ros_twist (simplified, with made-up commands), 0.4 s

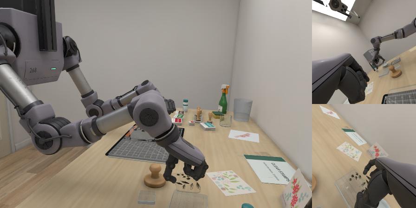R 651 -260 80, -1 0 -100, 97 25 -1, 33, tips 16 15 113, 24 80 114, 5 45 63, -12 44 56, -28 40 51. L 557 107 142, 30 -64 -71, -30 64 -71, 0, tips 21 -44 81, 20 -47 125, 5 -44 75, -11 -40 66, -27 -38 60. Base. Camera 635 -795 400, -13 97 -20, 99 14 3

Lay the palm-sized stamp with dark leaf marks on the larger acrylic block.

right_twist: {linear: {x: 0.028, y: -0.025, z: -0.087}, angular: {x: -0.01, y: 0.00, z: -0.42}}
right_gripper: {position: 0.017}
right_thumb: {thumb_x: 0.000, thumb_y: 0.000, thumb_z: 0.000}
right_index: {index_x: 0.000, index_y: 0.000, index_z: 0.000}
right_middle: {middle_x: 0.000, middle_y: 0.000, middle_z: 0.000}
right_ring: {ring_x: 0.000, ring_y: 0.000, ring_z: 0.000}
right_little: {little_x: 0.000, little_y: 0.000, little_z: 0.000}
left_twist: {linear: {x: 0.000, y: 0.000, z: 0.000}, angular: {x: 0.00, y: 0.00, z: 0.00}}
left_gripper: {position: 0.000}
left_thumb: {thumb_x: 0.000, thumb_y: 0.000, thumb_z: 0.000}
left_index: {index_x: 0.000, index_y: 0.000, index_z: 0.000}
left_middle: {middle_x: 0.000, middle_y: 0.000, middle_z: 0.000}
left_ring: {ring_x: 0.000, ring_y: 0.000, ring_z: 0.000}
left_little: {little_x: 0.000, little_y: 0.000, little_z: 0.000}
cmd_vel: {linear: {x: 0.000, y: 0.000}, angular: {z: 0.000}}
